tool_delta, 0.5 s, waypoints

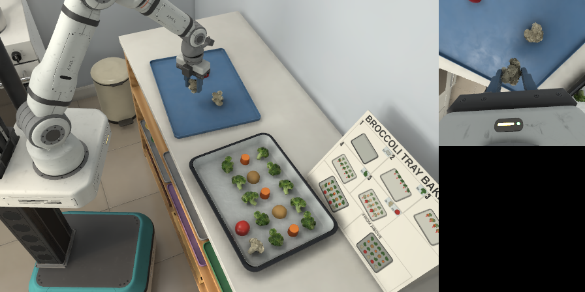R -58 925 1024, 0 100 1, 84 1 -55, 40. Base. Camera 1030, 3 78 63, 100 -4 0

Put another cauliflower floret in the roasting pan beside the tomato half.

R371650498499500505499 B500500500
